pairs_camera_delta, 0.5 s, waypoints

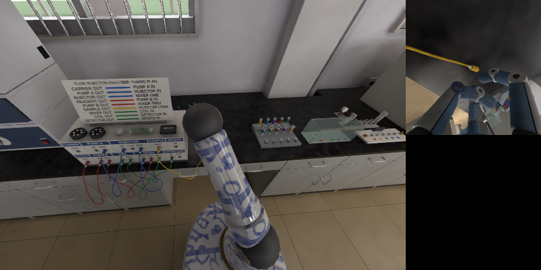R 77 67 893, 33 30 89, 56 -83 7, 27, tips 0 28 102, 16 9 133, -16 9 133. Base. Head -5 47. Camera 747, 0 -68 -73

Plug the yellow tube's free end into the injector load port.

position x=+4 y=+27 z=+38 rotation rx=+0.1 ry=+5.7 rz=+5.8 grip=-1 thumb thumb_x=+0 thumb_y=+0 thumb_z=-2 index index_x=+0 index_y=+0 index_z=+0 middle middle_x=+0 middle_y=+0 middle_z=+0 | base forward=+0 left=+0 turn_left=+0.0
